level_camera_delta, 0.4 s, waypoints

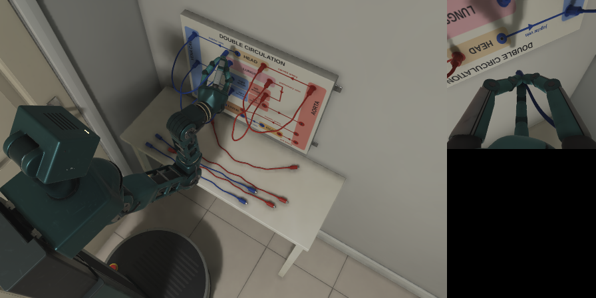R -19 779 748, 26 -32 91, -75 -66 -2, 3, tips 0 -7 152, 9 5 153, -11 6 153. Base. Camera 1262, -2 87 50, 100 2 0

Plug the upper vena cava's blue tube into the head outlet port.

R506547501481491470497t500504498i492496495m507496496 B500500500
